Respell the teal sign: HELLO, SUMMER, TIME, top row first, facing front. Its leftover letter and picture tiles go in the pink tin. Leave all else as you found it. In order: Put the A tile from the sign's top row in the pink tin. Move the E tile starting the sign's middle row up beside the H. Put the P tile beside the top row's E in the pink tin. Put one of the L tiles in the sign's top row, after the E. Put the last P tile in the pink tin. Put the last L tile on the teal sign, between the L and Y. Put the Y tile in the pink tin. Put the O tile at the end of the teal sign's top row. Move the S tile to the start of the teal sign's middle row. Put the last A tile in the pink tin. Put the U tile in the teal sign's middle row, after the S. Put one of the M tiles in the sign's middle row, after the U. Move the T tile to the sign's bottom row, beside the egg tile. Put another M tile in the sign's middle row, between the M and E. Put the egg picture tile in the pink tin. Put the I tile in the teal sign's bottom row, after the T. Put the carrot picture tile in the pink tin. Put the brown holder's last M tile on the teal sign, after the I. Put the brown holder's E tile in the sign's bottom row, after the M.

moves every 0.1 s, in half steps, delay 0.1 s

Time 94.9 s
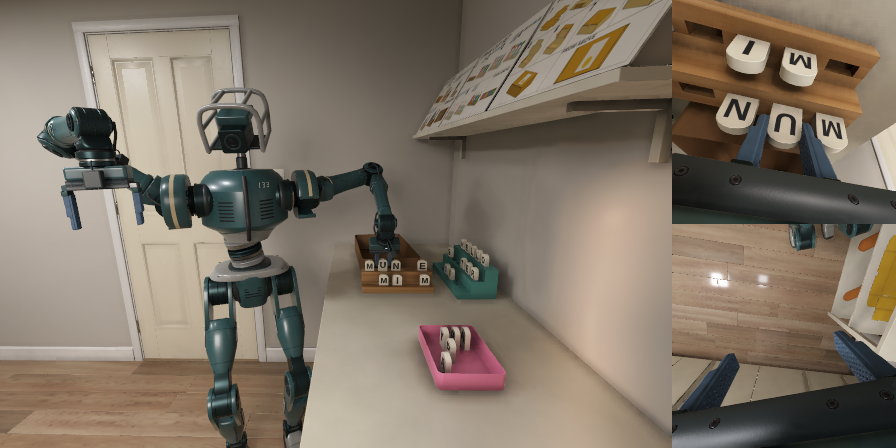C512 R375533416500600500595500532110e319483465 L547604539502588548400500505035e540517577

L507434505499510498500e473488531
L515420513500520500500
L538424517500530500500
L560438522500540500500
L578456526500548500500
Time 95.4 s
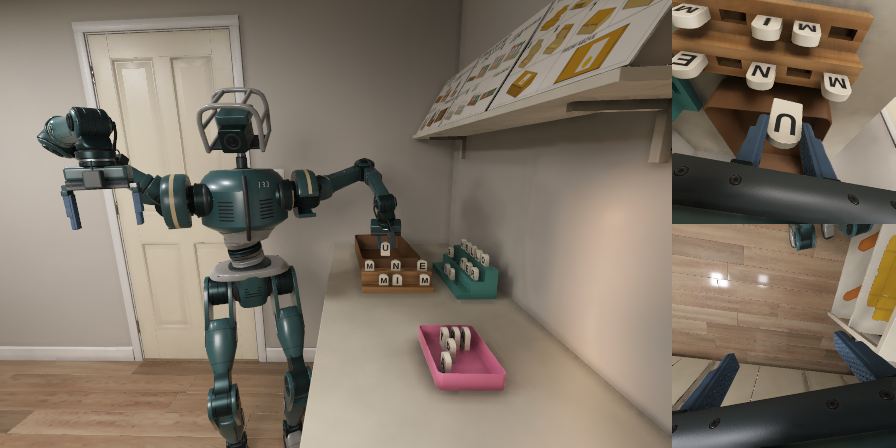C512 R375533416500600500595500532110e318482465 L552586542510588546402500520035e533513585

L590472529500552500500e470488524
L601488532500554500500e476494519
L608500533500554500500e481496516
L612512536499554498500e487502511
L614522537499556498500e495508507
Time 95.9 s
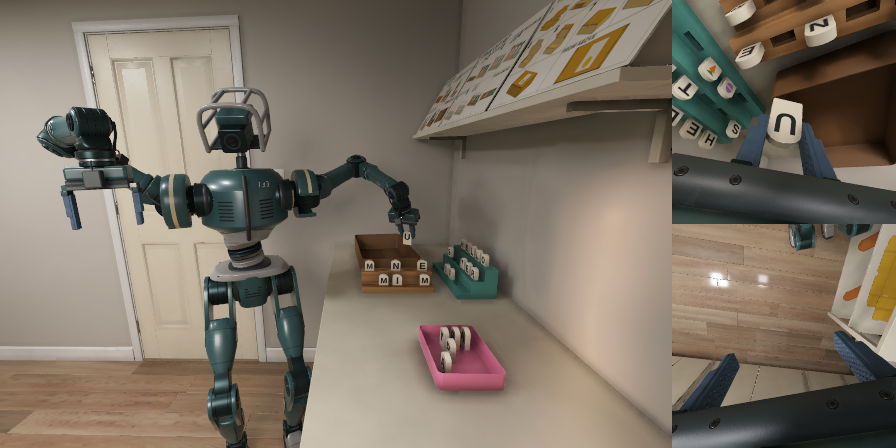C512 R375533416500600500595500532110e318482465 L577579549529588537423499563035e525509591

L616528536499556498500e506514499
L613532533499556498500e513520496
L607538531501556497500e519528493
L602540530501554497500e525532488
L591542526500550500500e530538483
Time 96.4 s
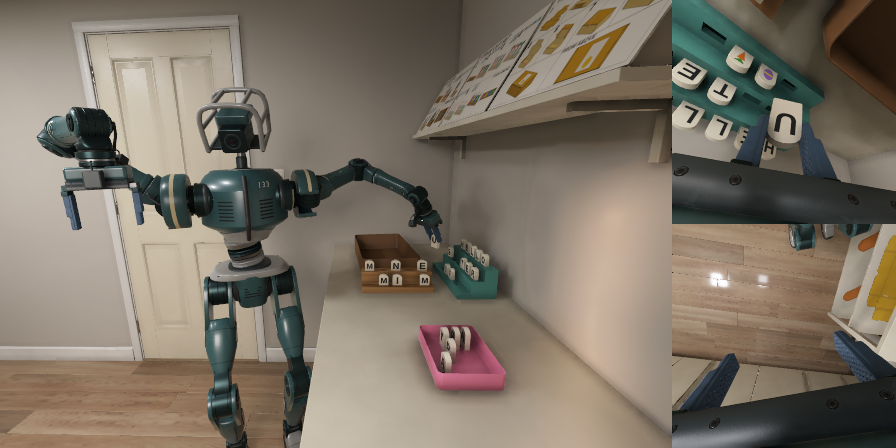C512 R375533416500600500595500532110e318482465 L608587559544588517465500594035e527514591

L580542522500544500500e530544480
L564538517499534498500
L548536512499524498500
L527532505499514498500
L509526500
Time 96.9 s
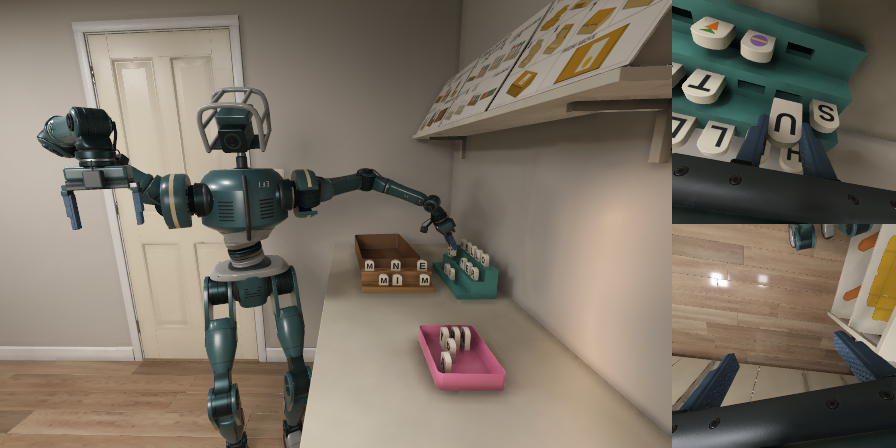C512 R375533416500600500595500532110e318482465 L628598565547588499501500600035e535525585

L500514500
hold
hold
hold
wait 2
L499504498
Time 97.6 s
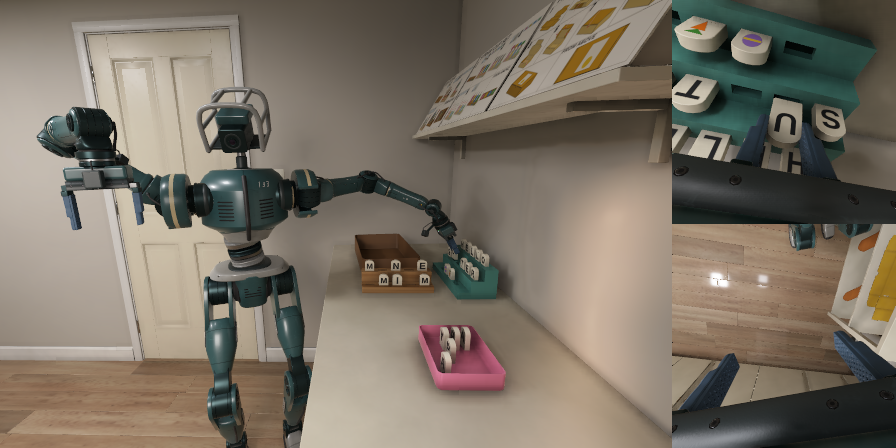C512 R375533416500600500595500532110e318482465 L630602565547588498503501600035e536526584

L500508500
L500510500
L500510500
L500510500
L500510500
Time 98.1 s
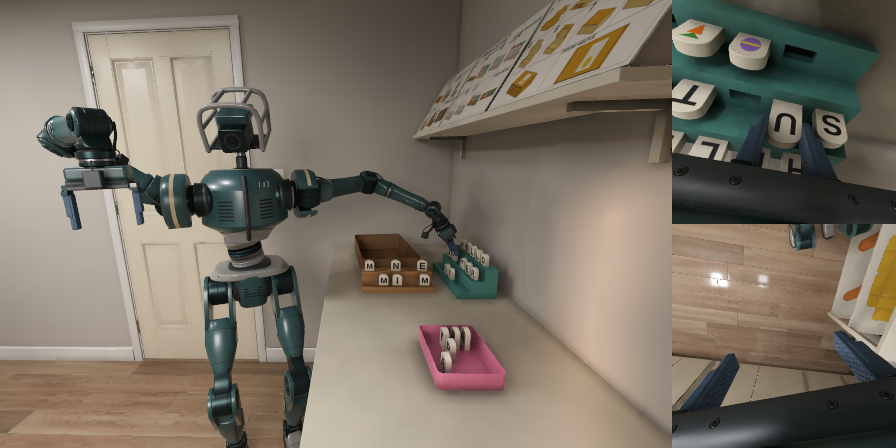C512 R375533416500600500595500532110e318482465 L629604564547588498503501600035e537527584

L500512500
L500512500
hold
hold
L500500500501500502510
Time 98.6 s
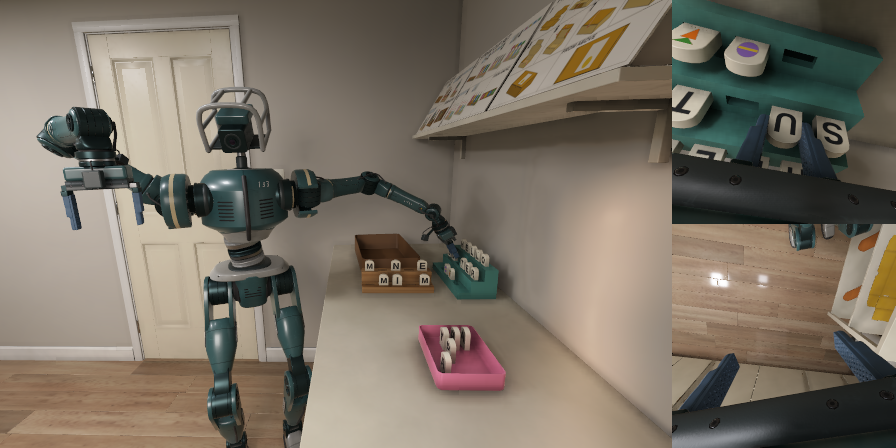C512 R375533416500600500595500532110e318482465 L629606564547588498503501600035e538527583

L500500500501500502506
hold
hold
hold
L496492500
L488480499
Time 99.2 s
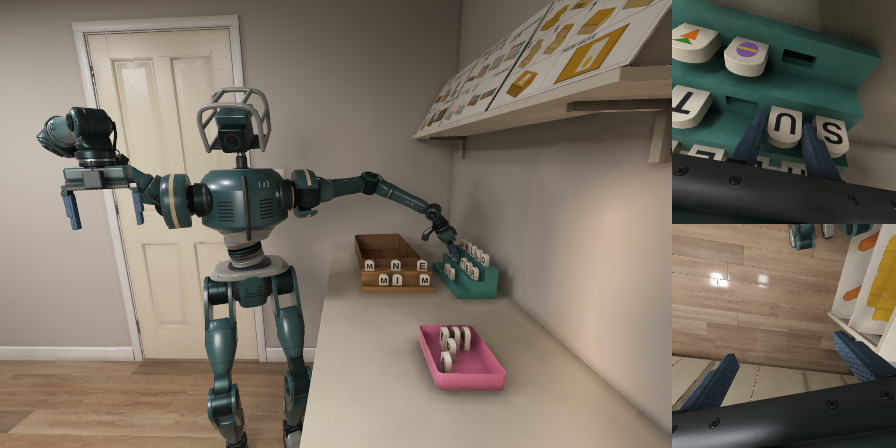C512 R375533416500600500595500532110e318482465 L629606564546589498503500600041e538527583

L480468501
L476458501500498500500
L472456489498490501500e475476521
L465458475498480501500e482472513
L460466460496466502500e490468503
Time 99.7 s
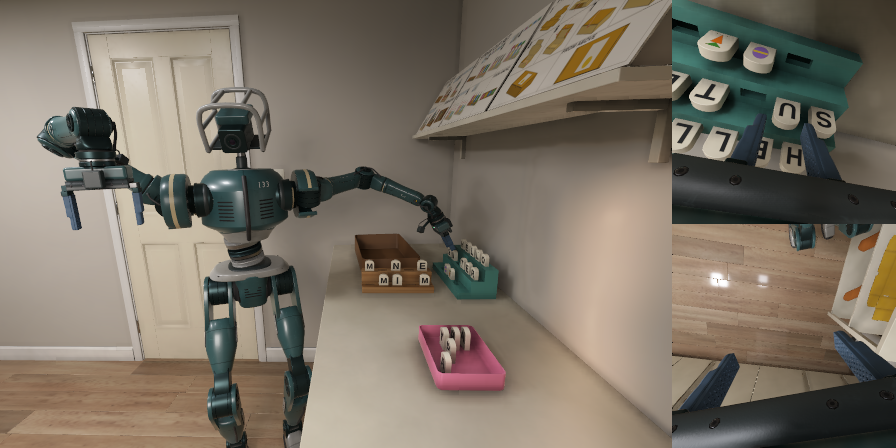C512 R375533416500600500595500532110e318482465 L623596563546589500498501600041e533522588

L454474449496454504500e501476493
L451482442496446506500e513486482
L450490436496440504500e523496475
L447500430496438504500e532506466
L446506427494436505500e535516462
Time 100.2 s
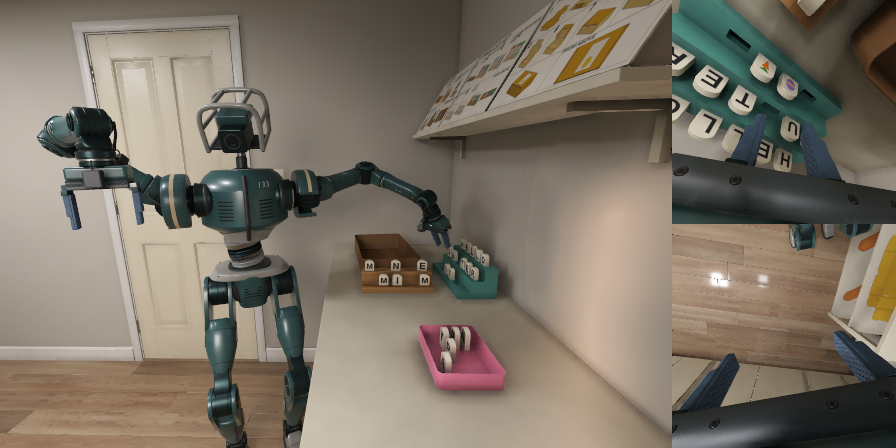C512 R375533416500600500595500532110e318482465 L609590548539590518452503587041e534517585

L445514429494436505500
L446520433495438507500
L450528440496438506500
L453536445496438504500
L456542457496442504500
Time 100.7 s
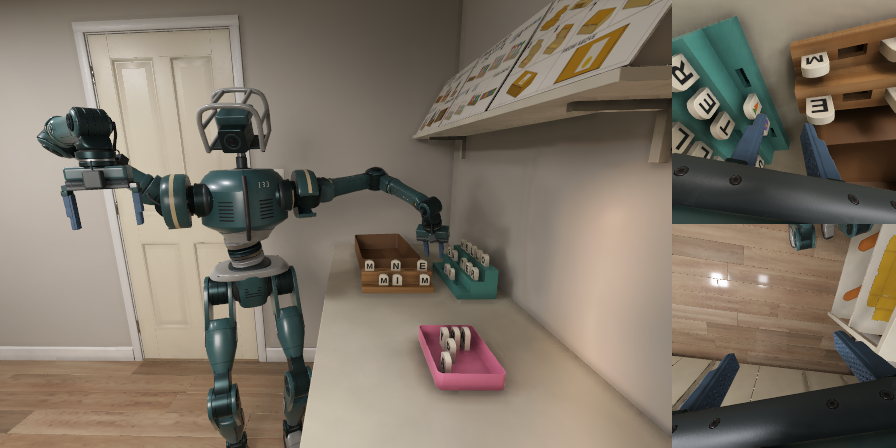C512 R375533416500600500595500532110e318482465 L595595529519593532410503544041e544522573

L461546466496448504500
L469544478497458504500
L478538487499470503500
L487522493498484501500
L496508497
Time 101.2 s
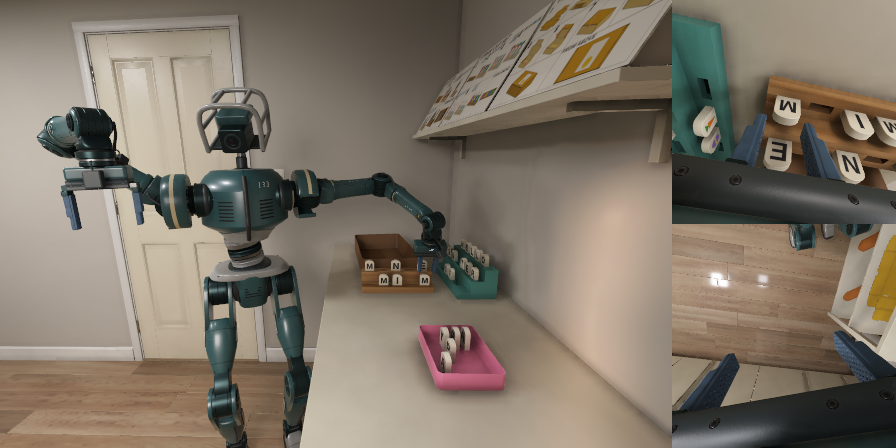C512 R375533416500600500595500532110e318482465 L586606522502594534400500506041e549528564

hold
hold
L499516507
L500532513498502501500
L501536515
L501534515
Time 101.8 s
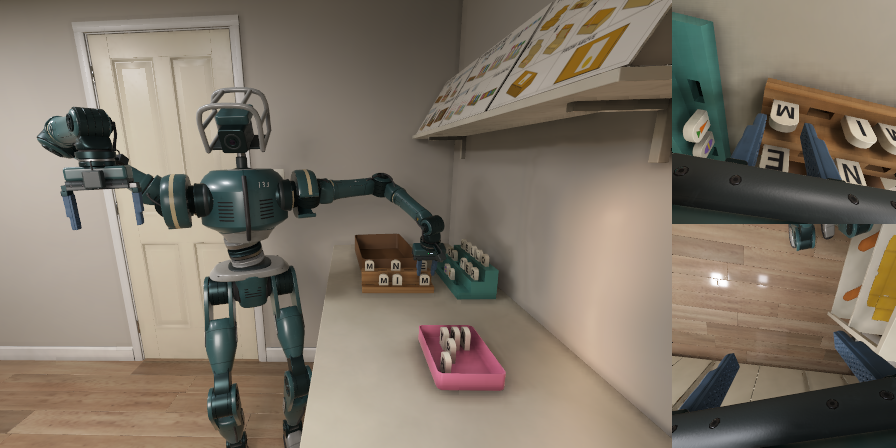C512 R375533416500600500595500532110e318482465 L586610524502594533400500506041e549528564

L500526509
L500516504
L499508503
L500502500500500500484
L500500500
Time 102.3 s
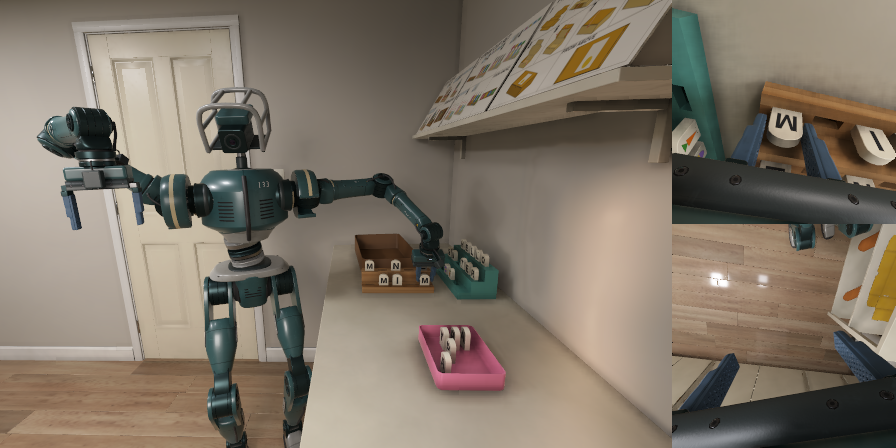C512 R375533416500600500595500532110e318482465 L586616526502594533400500506041e549529563

hold
hold
L500498500
L500490500
L500480500
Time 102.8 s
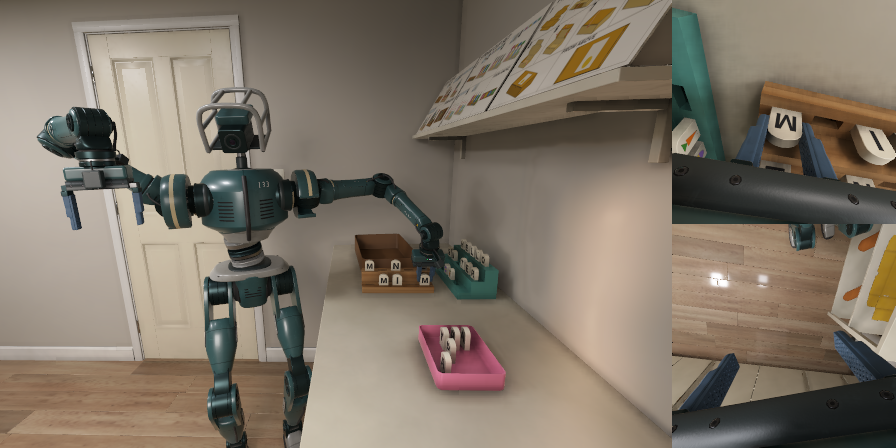C512 R375533416500600500595500532110e318482465 L586616526502594533400500506035e549528563

L500466500
L502454499
L512450492500510500500
L521450489500522500500
L532452497500534500500
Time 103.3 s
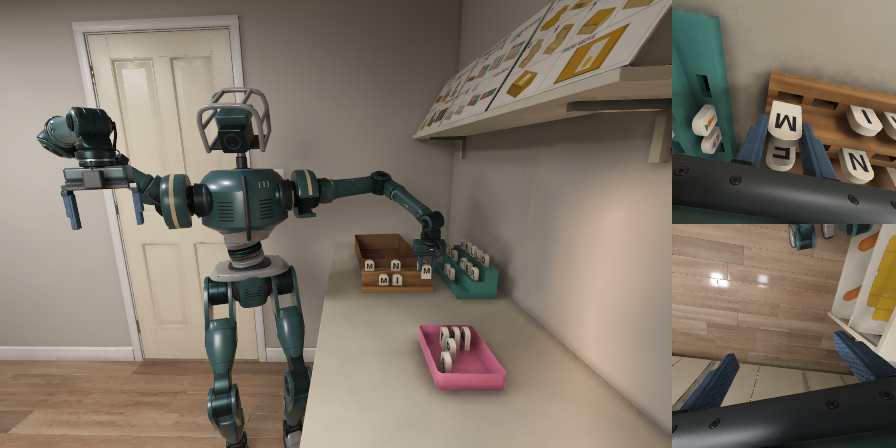C512 R375533416500600500595500532110e318482465 L587605525504595532401500512035e548526566

L539456507500546500500e494498514
L546464522500556500500e487494524
L550472538500560500500e482486531
L553480552500562500500
L554486560500562500500
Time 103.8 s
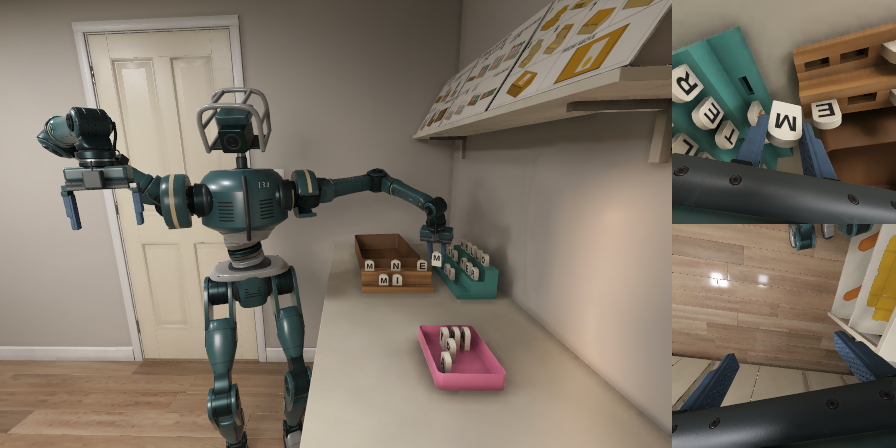C512 R375533416500600500595500532110e318482465 L599595531518595527418500557035e545524571

L556494564500562500500
L555498562500564500500
L554504558500564500500
L555508553499562498500e492508515
L557512539499556498500e500520504
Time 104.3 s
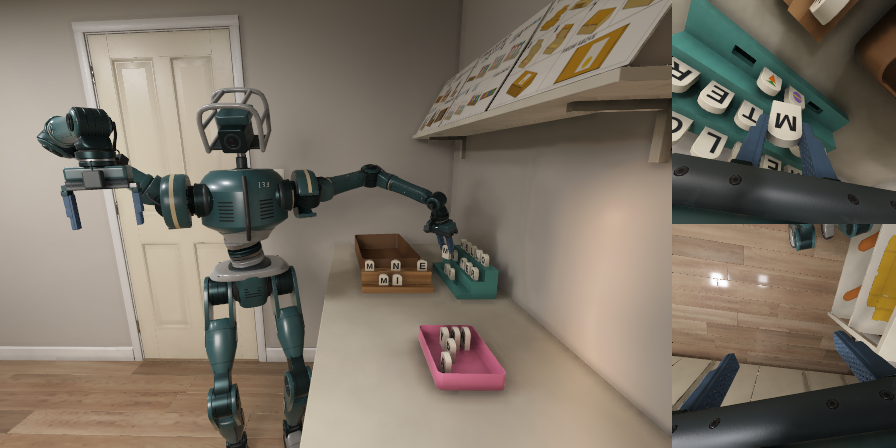C512 R375533416500600500595500532110e318482465 L615594547530595511465500594035e539520579

L555514524502552499500e511524490
L550518511502542499500
L543520501500528500500
L526522498500514500500
L509522500
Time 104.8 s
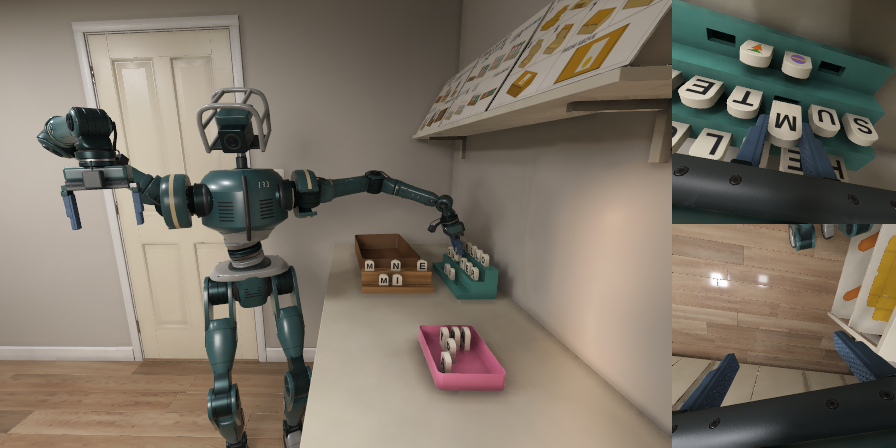C512 R375533416500600500595500532110e318482465 L629599551532595499502501600035e542526576

L501512502
hold
hold
L500502500
L500506500502502499500
L500508500
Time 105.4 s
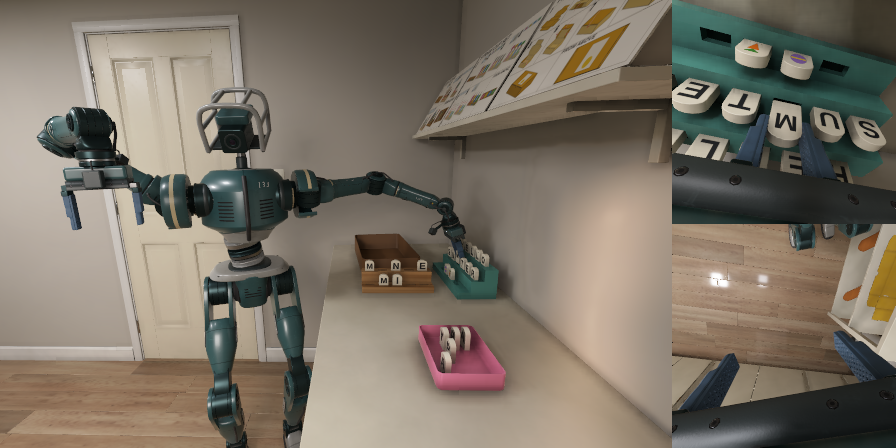C512 R375533416500600500595500532110e318482465 L629602552532595499503500600035e544527574

L500510500
L500510500
L500510500
L500512500
L500512500
